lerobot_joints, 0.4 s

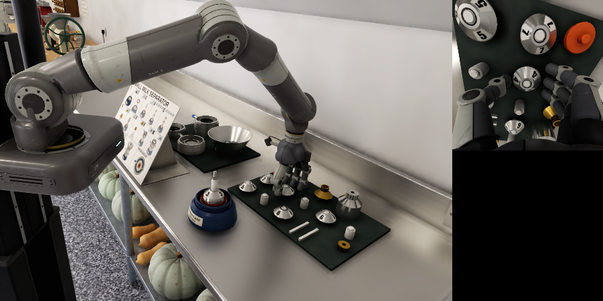R joints -10 63 31 76 -52 58 -18, 641 322 42, 1 1 -100, 61 79 2, 65, tips 0 -45 176, 30 43 178, 0 43 178, -30 44 178. Torso joints 915. Base. Camera 489 -637 620, -6 90 -44, 99 9 6
{"j1.pos": -10.4, "j2.pos": 63.4, "j3.pos": 30.7, "j4.pos": 75.6, "j5.pos": -51.6, "j6.pos": 58.0, "j7.pos": -17.7, "grip.pos": 43, "thumb_x.pos": 0.0, "thumb_y.pos": -45.3, "thumb_z.pos": 175.7, "index_x.pos": 30.3, "index_y.pos": 43.2, "index_z.pos": 178.3, "middle_x.pos": 0.0, "middle_y.pos": 43.2, "middle_z.pos": 177.8, "ring_x.pos": -30.3, "ring_y.pos": 43.5, "ring_z.pos": 178.0, "t1.pos": 914.7, "forward.pos": 0.0, "left.pos": 0.0, "turn_left.pos": 0.0}

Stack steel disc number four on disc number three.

{"j1.pos": -10.5, "j2.pos": 63.9, "j3.pos": 30.4, "j4.pos": 75.6, "j5.pos": -51.7, "j6.pos": 57.2, "j7.pos": -17.3, "grip.pos": 43, "thumb_x.pos": 0.0, "thumb_y.pos": -45.8, "thumb_z.pos": 175.7, "index_x.pos": 30.3, "index_y.pos": 43.6, "index_z.pos": 178.4, "middle_x.pos": 0.0, "middle_y.pos": 43.3, "middle_z.pos": 178.3, "ring_x.pos": -30.3, "ring_y.pos": 43.3, "ring_z.pos": 178.1, "t1.pos": 914.7, "forward.pos": 0.2, "left.pos": 0.0, "turn_left.pos": 0.0}
